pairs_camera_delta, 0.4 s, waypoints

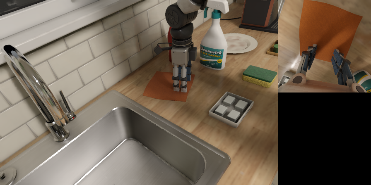R 166 -42 745, 15 76 63, 39 -64 67, 60. Camera 489, -16 -76 -63

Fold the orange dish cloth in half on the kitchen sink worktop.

position x=-21 y=-20 z=-6 rotation rx=-0.1 ry=+0.1 rz=-0.1
